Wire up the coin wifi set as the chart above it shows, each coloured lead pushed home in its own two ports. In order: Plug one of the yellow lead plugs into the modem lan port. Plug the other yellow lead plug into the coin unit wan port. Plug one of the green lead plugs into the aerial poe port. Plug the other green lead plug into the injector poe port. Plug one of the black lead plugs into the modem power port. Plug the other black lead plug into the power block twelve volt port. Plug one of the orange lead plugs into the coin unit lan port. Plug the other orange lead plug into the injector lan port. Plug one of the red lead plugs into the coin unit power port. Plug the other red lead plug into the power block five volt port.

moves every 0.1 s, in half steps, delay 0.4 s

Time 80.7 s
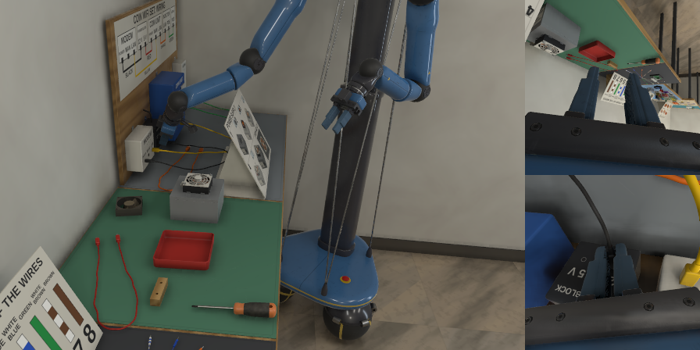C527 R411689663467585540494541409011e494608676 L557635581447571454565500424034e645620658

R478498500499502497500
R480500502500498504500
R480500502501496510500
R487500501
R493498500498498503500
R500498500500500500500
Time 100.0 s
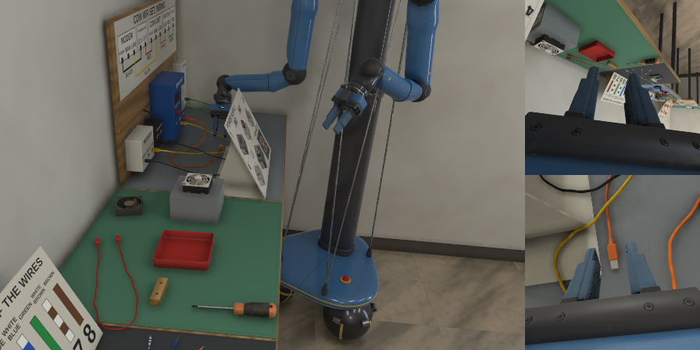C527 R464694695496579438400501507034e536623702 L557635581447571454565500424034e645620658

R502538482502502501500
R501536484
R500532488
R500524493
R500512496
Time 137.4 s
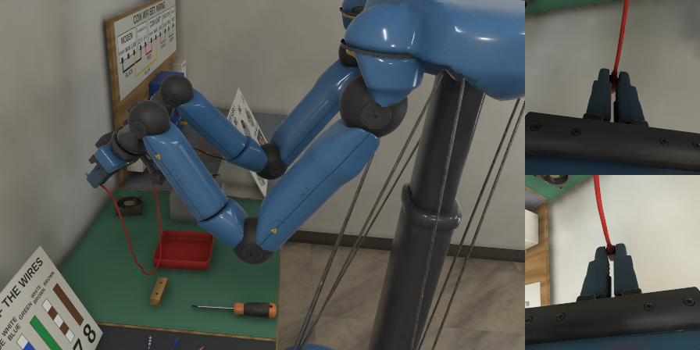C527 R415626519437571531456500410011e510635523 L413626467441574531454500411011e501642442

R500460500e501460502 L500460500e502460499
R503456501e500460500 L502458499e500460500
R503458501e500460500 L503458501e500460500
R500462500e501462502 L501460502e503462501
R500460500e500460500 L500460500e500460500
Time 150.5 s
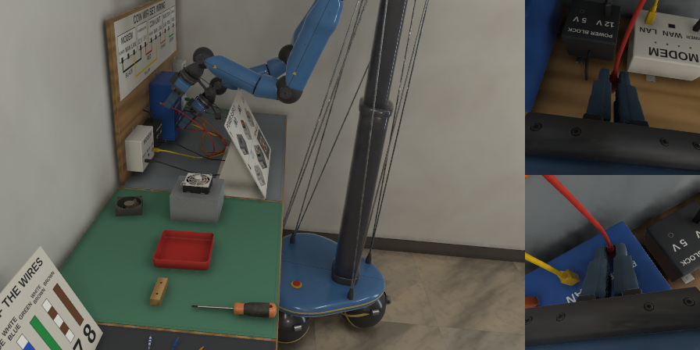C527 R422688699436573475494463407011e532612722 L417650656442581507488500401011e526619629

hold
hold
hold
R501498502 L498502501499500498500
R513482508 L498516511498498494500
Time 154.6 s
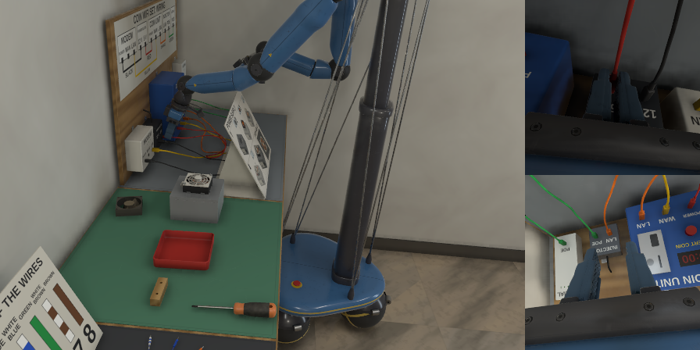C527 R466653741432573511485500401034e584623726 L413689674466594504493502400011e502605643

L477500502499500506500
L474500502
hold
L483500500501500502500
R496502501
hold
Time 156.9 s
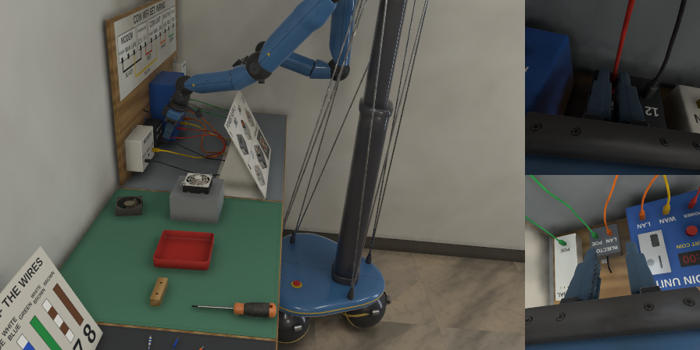C527 R466653741433573511485500401034e584623726 L412689674466594504494502400011e501604643

L508462494498500501500
L512438476
L517422453499500506500
L520418433500500510500
L521422423499498513500
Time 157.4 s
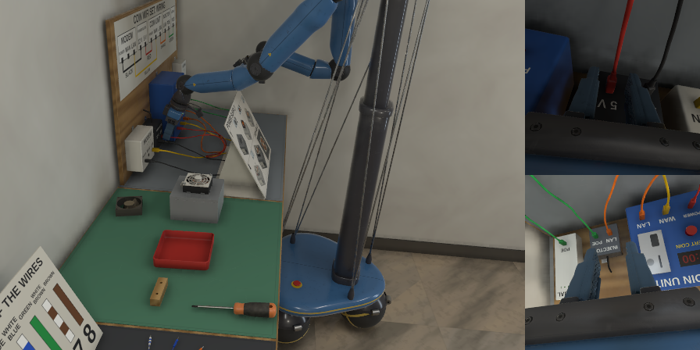C527 R466653741433573511485500401034e584623726 L413686674466594504494502400034e504607642

L520426419499498516500
L523428416499500518500
L525432415500500520500
L526434414501500522500
L526434414499500523500
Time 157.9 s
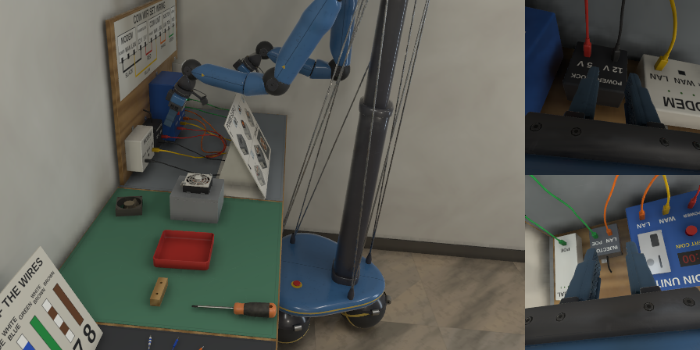C527 R466653741432573511485500401034e584623726 L418665658458591504494501400034e520617631

L524436418499500523500
L521448430500500520500
L515462449501498514500
L508476470500498507500
hold
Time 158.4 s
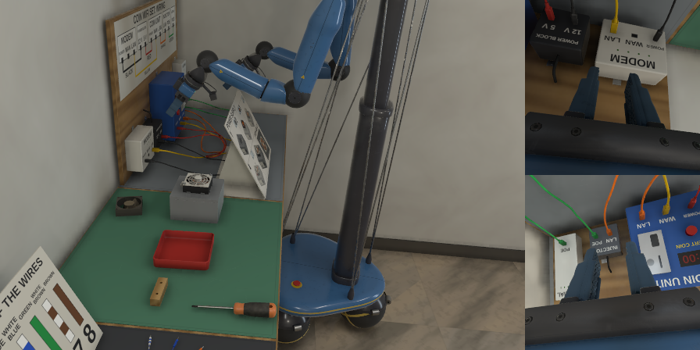C527 R466653741433573511485500401034e584623726 L424646635441580504493500400034e537622623

L500500497498500501500
L500500500
hold
hold
hold
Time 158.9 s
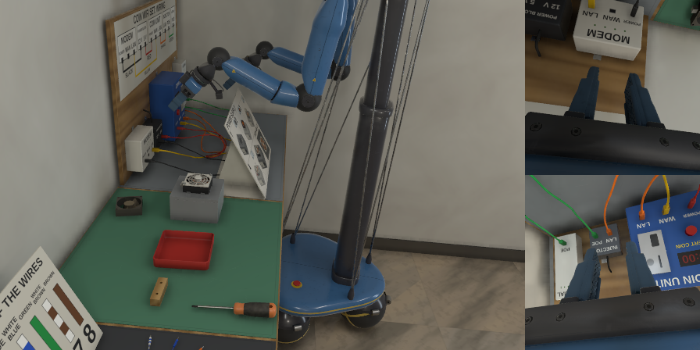C527 R466653741433573511485500401034e584623726 L427639625434575504494500400034e542622622

hold
hold
hold
L500498497
hold
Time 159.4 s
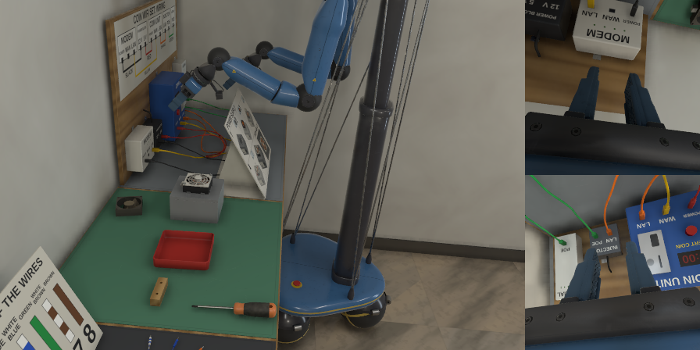C527 R466653741433573511485500401034e584623726 L427639625433574504494499400034e542623622

hold
hold
hold
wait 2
L501500502
hold
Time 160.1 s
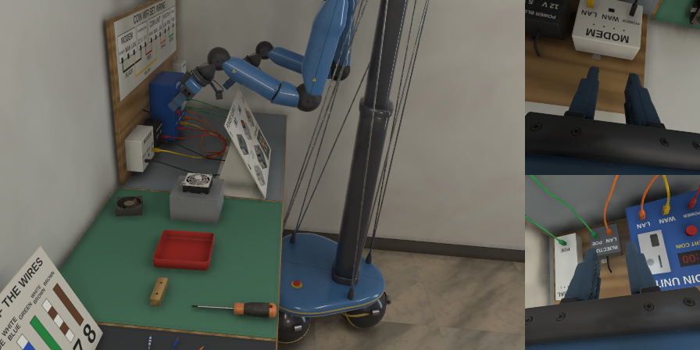C527 R466653741433573511485500401034e584623726 L427639625433574504494500400034e542622622

L500500500
hold
hold
hold
hold
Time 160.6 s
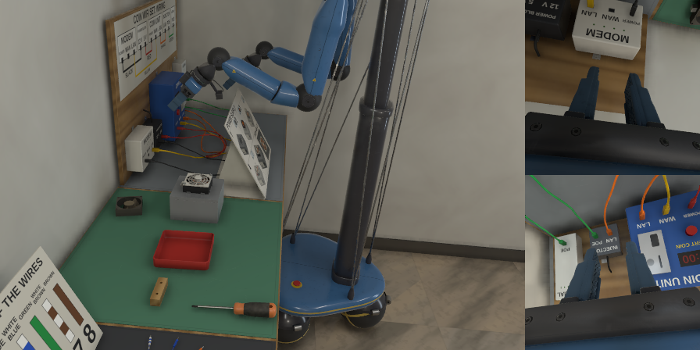C527 R466653741433573511485500401034e584623726 L427639625433574504494499400034e542623622

done
